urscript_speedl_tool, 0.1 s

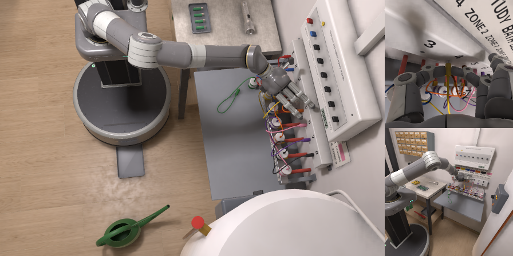R 493 1343 578, 76 55 -33, 10 -62 -78, 7, tips 0 -18 157, 30 98 175, 0 13 161, -30 98 175. Base. Camera 1597, 6 95 31, 100 -6 0

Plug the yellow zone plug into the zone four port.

speedl(in_tool([0.000, 0.000, 0.000, 0.00, 0.00, 0.00]), a=5)
rq_move(255)
set_thumb([0.000, 0.032, -0.026])
set_index([0.000, -0.010, 0.005])
set_middle([0.000, -0.056, -0.057])
set_ring([0.000, 0.000, 0.000])
set_base([0.000, 0.000, 0.00])
